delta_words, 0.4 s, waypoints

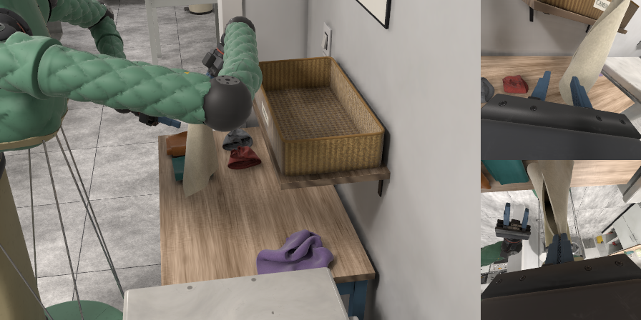R -140 726 1585, -58 79 -21, 34 0 -94, 3. L -220 870 1688, 91 21 -37, -37 -3 -93, 40. Base. Camera 1871, -2 52 86, 100 3 0

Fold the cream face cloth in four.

R right 0 tipaway 0 close 3 L right 0 B500500500
